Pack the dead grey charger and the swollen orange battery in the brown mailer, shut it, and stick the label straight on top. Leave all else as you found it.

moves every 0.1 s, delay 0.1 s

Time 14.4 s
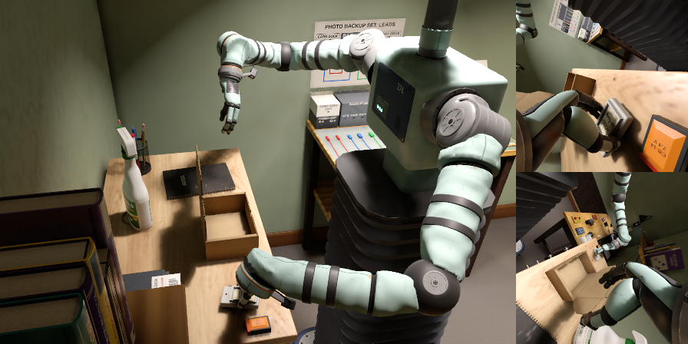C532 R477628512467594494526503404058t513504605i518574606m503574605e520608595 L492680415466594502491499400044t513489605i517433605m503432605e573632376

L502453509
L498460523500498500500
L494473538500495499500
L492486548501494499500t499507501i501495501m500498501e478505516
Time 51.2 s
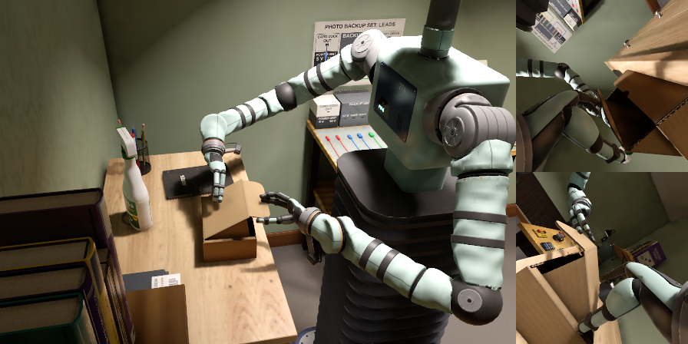C532 R473667484490589456526459412076t511496605i518584606m504585605e520632573 L504662460401508508492503400072t512502605i518414604m503421605e600651387

R502506499504496503500 L495512496500499495500i501505501
R501505499503497502500t505493498 L492509496501499493500i501506501
R500505500502498501500t505493498 L490507498501500492500i501507501
R500505501502498500500t505493498 L489505499501500491500i501507501
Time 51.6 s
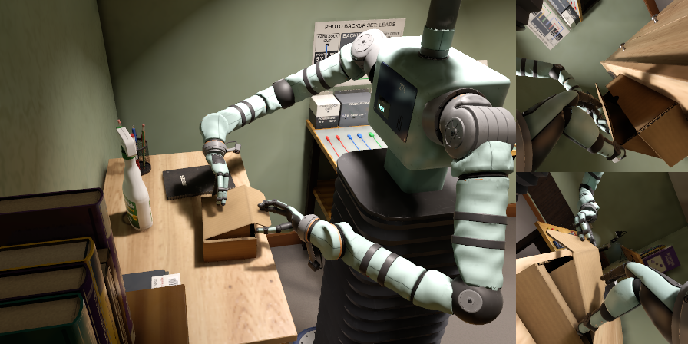C532 R474668483488591460531466411077t512495605i518584606m504585605e518630572 L502667459402516508493505400070t513501605i518416604m503421605e597650385

Rt505493498 L490503499502500490500i501507501
L491502499501500490500
L494501500500499491500i501505501
Rt505492498 L497501501500498492500
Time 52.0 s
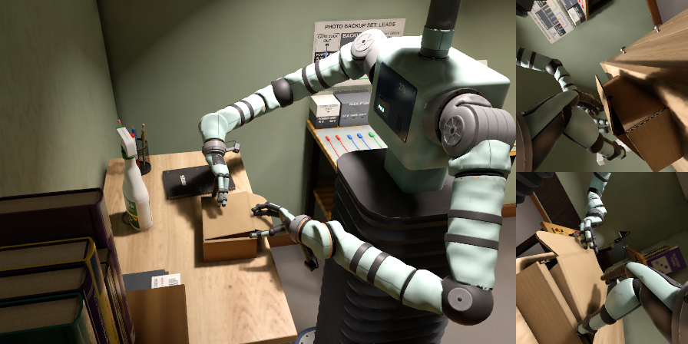C532 R474668483488592462533468411077t513495604i518584606m504585605e518629572 L498669458405529509493508401067t513501605i518421605m503421605e592648384

L499500501500498495500
L499499501500499497500
hold
Rt505491498 Li500502501
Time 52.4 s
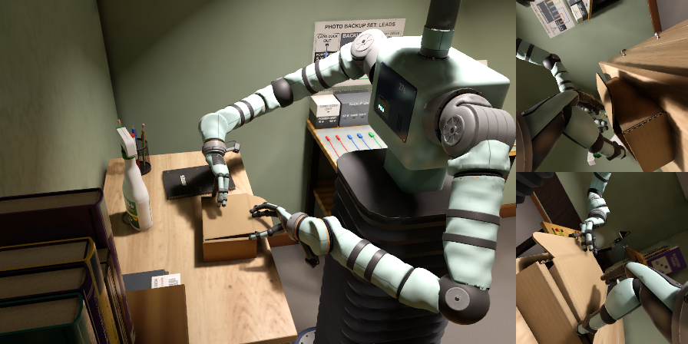C532 R474668483488592462533468411077t513495604i518584606m504585605e518629572 L498669458407536508496510401067t513501605i518422605m503421605e592648384

hold
Rt505491497
Li500501500
L499499501500500499500t500499500m500503500
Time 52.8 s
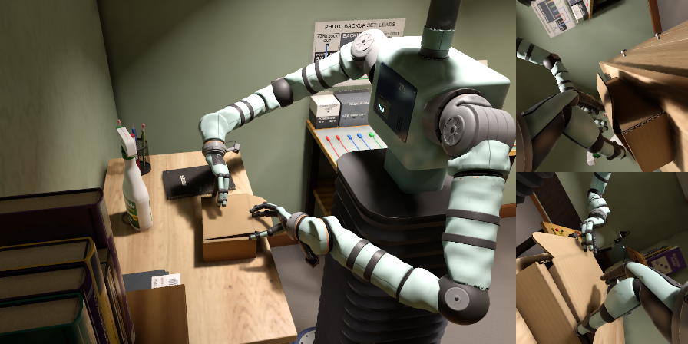C532 R474668483488592462533468411078t513494604i518584606m504585605e518629572 L498669458407536508496510401067t513501605i518422606m503421605e592648384

R499503502498501499500 L500496501501503497500t500493500i500506499m500508500
R499503502497502498500t507492498 L501493500503506495500t500489500i500510500m500512500
R499503502496503497500t505494498 L502491500505509491500t500490500i500510500m500512500
R499503503495504497500 L503489499505510489500t500490500i500510500m500505500
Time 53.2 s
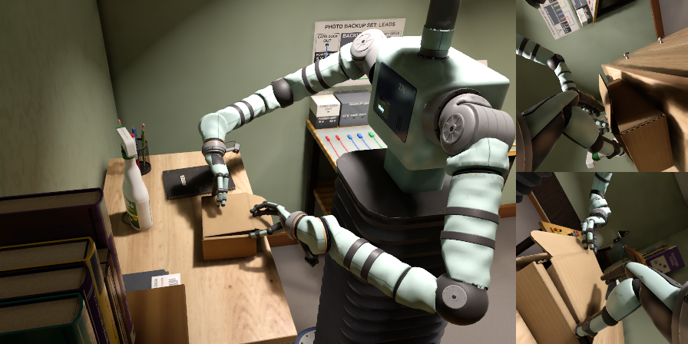C532 R473668483488591461531466411081t514491603i518584606m504585605e518630572 L499668458410541515490514401052t513494605i517428606m503429605e584638377

R499502502495505497500t505498499 L502487498506510487500t500497500i500504500m500505500
R498502502494505496500t505499500 L501486497507509486500t500497500i500504500
R498502502493505495500t506500500 L500486494507507486500t500497500
R499502503494505496500t506500500 L500485494508507486500t500493499i500506499m500502499
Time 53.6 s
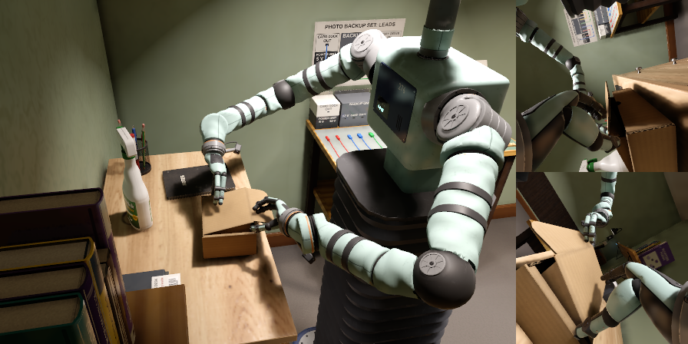C532 R472667483490589456523460411080t514492604i518584606m504585605e520632573 L500663457422554531481527406040t513488605i517435606m503436605e565608369

R499503502494505496500t506500500 L500485495508507486500t501478495i500516497m500508498
R500502501493505496500t506498499 L500485495508507485500t500499500i501500500m500501500e474453513
R500503501493505496500 L500486495508507485500i500496501m500498501
R500503500494505496500t506499499 L499487494508506486500m500496501
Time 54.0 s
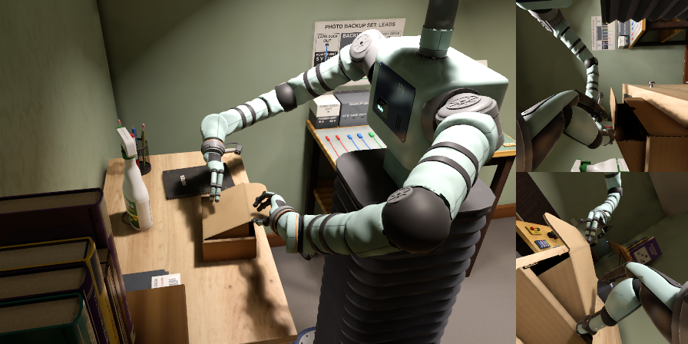C532 R471666484490587451514453413078t513494604i518584606m504585605e523635574 L500657455438564546479543412023t513477603i518443605m503440605e553587373

R500503500495504497500t507501500 L499487494509505486500i500496500
R501503499495503497500t506502500 L499488494508505486500
R502503498496503498500 L500490495506504489500t500501500
R502503498t505502501 L500493496505503493500
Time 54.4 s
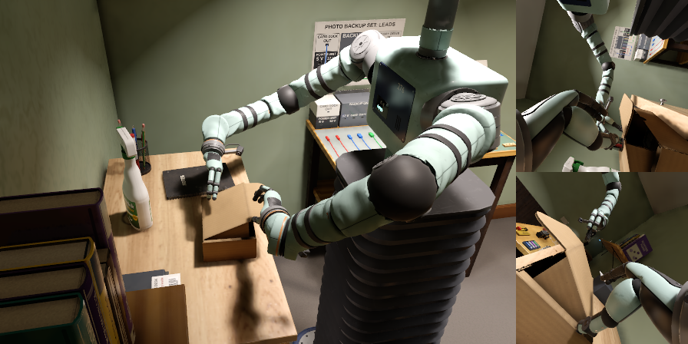C532 R470666484491584447507448415076t514496604i518584606m504585605e524637575 L500652452457568559484558421035t513484605i518436605m503437605e550581376

Rt503502501 L500496498
R502502498498500499500t502500500
hold
hold
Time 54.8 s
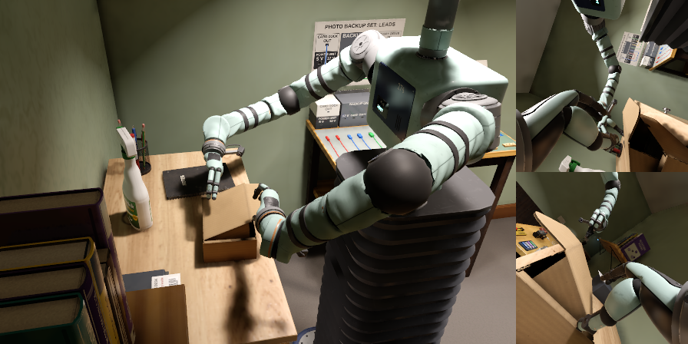C532 R470666484491584447506447415075t514497604i518584606m504585605e524637574 L500652452460568561484561422035t513484605i518436605m503437605e549581376

hold
hold
L500499499
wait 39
R502498498 L504504499506503499500t500504500i500497500m500496500
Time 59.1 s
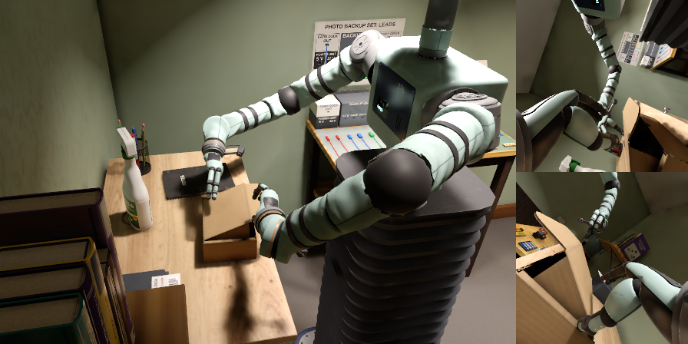C532 R470666484491584447506447415075t514497604i518584606m504585605e524637574 L500652452460568561484561422035t513484605i518436605m503437605e549581376

R502495498499501500500 L507510498511507499500t500509500i500491500m500491500
R500496496503503499500 L510517500512507499500t500515500i500486500m500486500
R500499495506504499500t499498501 L511521503513506499500t500518500i500483500m500483500
R501501498502502499500t497497501 L508515509513505500500t500517499i500485500m500484500
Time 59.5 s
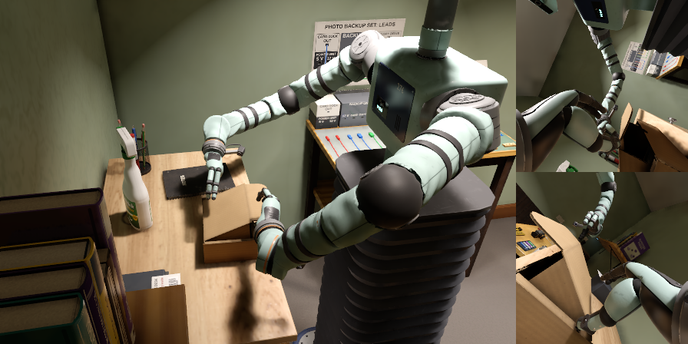C532 R470665483491586450503450413075t516497604i518584606m504585605e523636575 L503657452467558574479572434056t513495605i518426606m503426605e547594378

R502501502496501500500t496497501 L504506514512504500500e492526513
R502502503494501500500t496497500 L501497514511504499500i500495500e493518512
R500504503495500500500t497495499 L498490513511504499500e493513511
R499504501497500500500 L495484508508503498500
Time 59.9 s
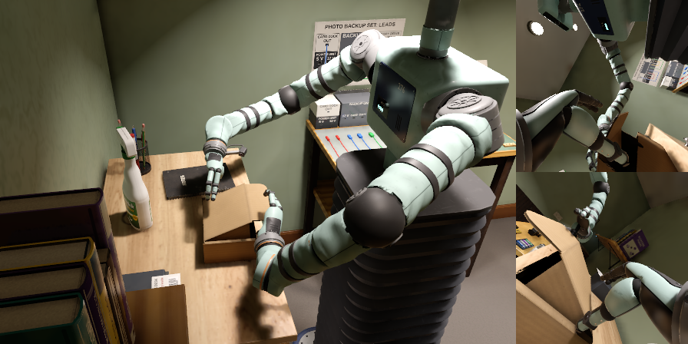C532 R471665483490584446502446416074t513498606i518584606m504585605e525637575 L504658458474541587475584453080t513508604i518413605m503413605e544603383

R499504500t498493498 L492479502505501496500
Rt497491497 L489475500503500496500
Rt497490497 L487474500502500496500
L488476500501500495500
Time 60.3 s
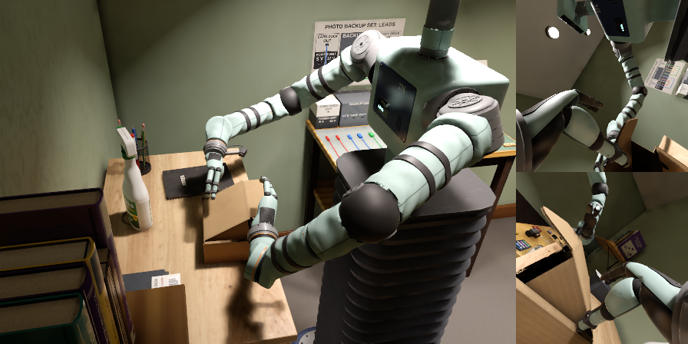C532 R470665483490584446501446416075t514497605i518584606m504585605e525638575 L500648459477538590479588458080t513509604i518414605m503413605e543598383

Rt497490497 L488479501501500495500
Rt496490496 L490483501501500496500
L493488501500500496500
Rt497490496 L496494501500500496500
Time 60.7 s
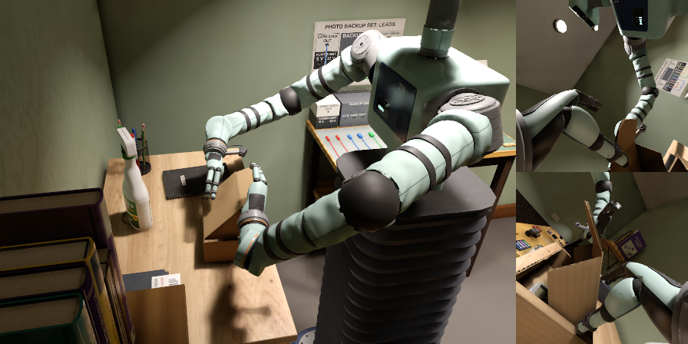C532 R470665483490584446501446416077t513495604i518584606m504585605e525638575 L496640459480538590486590458080t513509604i518414605m503413605e542593384

R500505500 L499500501501500495500
Rt497491497 L502509501501500494500e497505504
Rt497492498 L504517501500500494500e497510505
Rt497493498 L504519502501500494500e498514505
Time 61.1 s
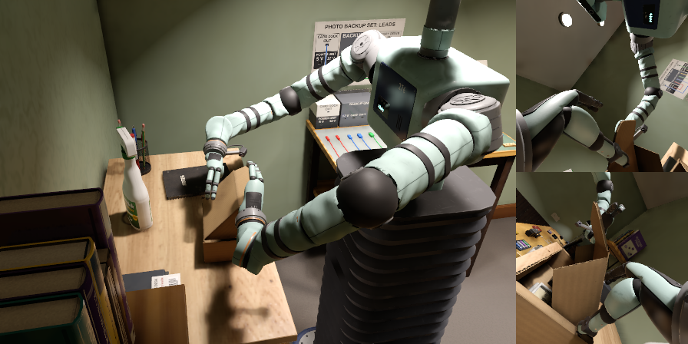C532 R471665483490584446501446416077t513495604i518584606m504585605e525638575 L496643459483539591492591460080t513509604i518414605m503413605e541596385

Rt497494498 L503518502501500494500
Rt498494498 L502511501500500496500
Rt498494499
Rt498495499
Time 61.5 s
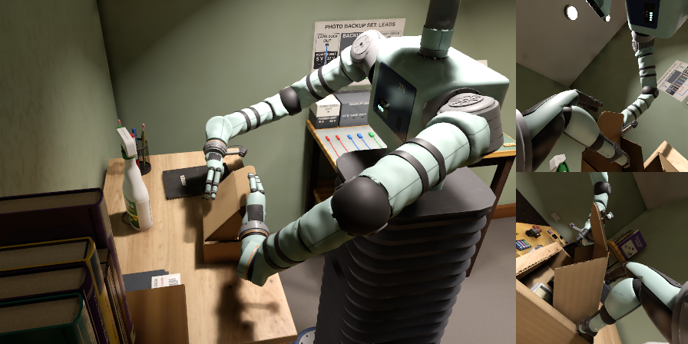C532 R470665483490584446501446416075t513497604i518584606m504585605e525638575 L498650459486539591499592460080t513509604i518414605m503413605e541599386

Rt498495499
Rt499496499 L500500500
R501504499499498501500 L501508500501499498500
R501505499500496502500 L502515499501499496500
R502505499501496502500t499496499 L499515499501500497500
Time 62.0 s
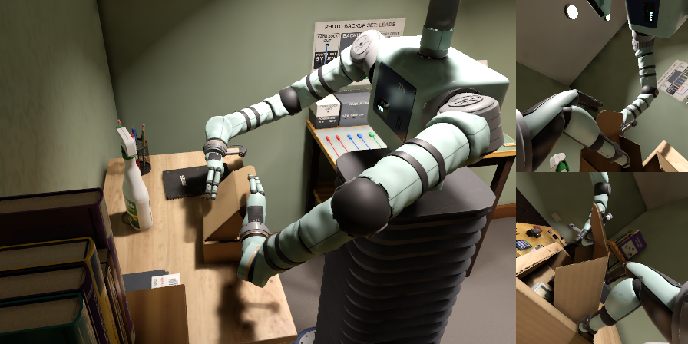C532 R471665483491584447503447415075t513497604i518584606m504585605e525637574 L498652459486538591501592461080t513509604i518414605m503413605e541603387

R502505498502496502500t499497499 L495511499500500498500
R501505498501497502500t500499500 L493508499
R501504499500498501500t501500500 L493506499500500499500
R501504499500498501500 L495503499
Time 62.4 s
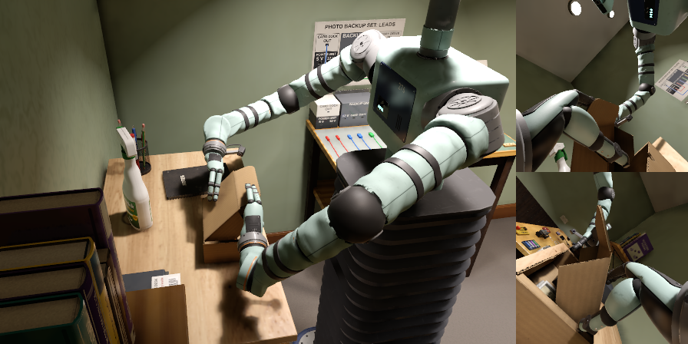C532 R471666483491586449508450414074t513498604i518584606m504585605e523636574 L496657459487538591503592462080t513509604i518413605m503413605e540607390

Rt500499500
hold
hold
L503502500498500507500t499492501m500505500
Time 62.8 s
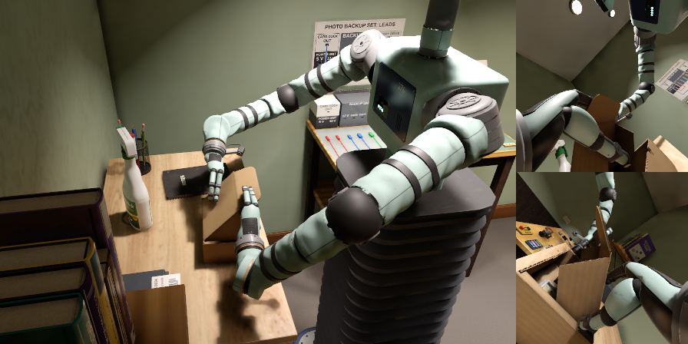C532 R471666483491586450510451413073t513499604i518584606m504585605e523635574 L495658458487539591502592461080t514509604i518413605m503413605e540607390

Rt500499500 L505504500495500513500t499486501m500511500
L504504500494500512500t499487500m500512500
L503503500495499509500t498490500m500511500
L502503500495499506500t499491501i500509502m500502500
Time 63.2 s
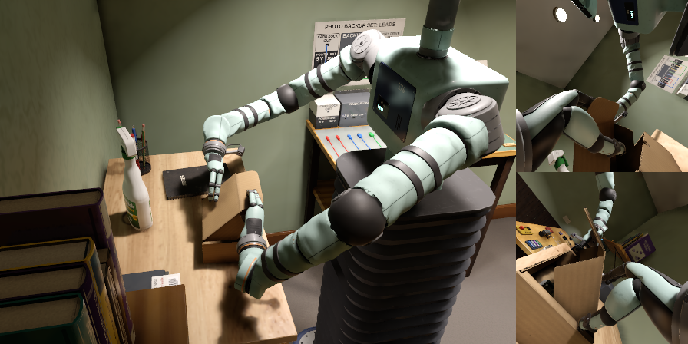C532 R471666483491586450510451413073t513499604i518584606m504585605e523635574 L496660459480543588489588455064t513495605i518414605m503422605e541607388

L501503500495500504500t501477499i499519503m500506499
L500503500495500503500t502465494i499527502m500510499e498494501
L500502501495499501500i499521500
L500502501495498500500t499516500i501494497m500501500
